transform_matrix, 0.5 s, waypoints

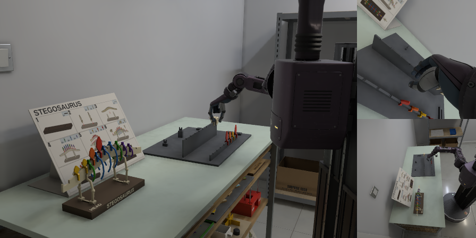R 237 -551 142, 1 0 -100, 91 -42 1, 15, tips 12 25 105, 20 53 106, 5 53 106, -8 34 55, -18 33 50. Base. Camera 342 908 474, 4 -97 -22, -100 -4 0
matrix: 0.418 0.908 0.010 0.237 0.908 -0.418 0.000 -0.551 0.004 0.009 -1.000 0.142; gripper: 0.015; thumb: 0.012 0.025 0.105; index: 0.020 0.053 0.106; middle: 0.005 0.053 0.106; ring: -0.008 0.034 0.055; little: -0.018 0.033 0.050
base: 0.000 0.000 0.000

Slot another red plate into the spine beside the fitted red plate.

matrix: 0.418 0.908 0.003 0.187 0.908 -0.418 -0.002 -0.575 0.000 0.003 -1.000 0.109; little: -0.018 0.033 0.049
